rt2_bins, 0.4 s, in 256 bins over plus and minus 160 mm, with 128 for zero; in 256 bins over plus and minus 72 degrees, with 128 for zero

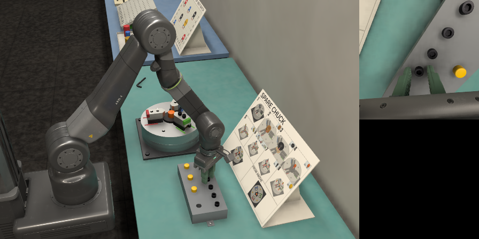R 512 7 59, 0 0 -100, -79 -61 0, 28. Base. Camera 195 -969 1051, 17 79 -59, 98 -22 0

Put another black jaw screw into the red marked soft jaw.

0 128 128 128 128 128 128 255 128 128 128
